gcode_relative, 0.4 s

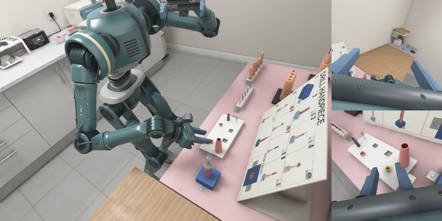R 479 -194 865, 62 52 -59, 65 -76 0, 35. L 372 -69 1273, 34 -94 -7, -94 -35 6, 110. Base. Camera 661 -654 1471, -44 60 -67, 87 46 -16

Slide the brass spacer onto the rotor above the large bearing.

T1 G91 G1 X12.8 Y11.9 Z-24.2 A0.0 B0.0 C0.0 S25.4
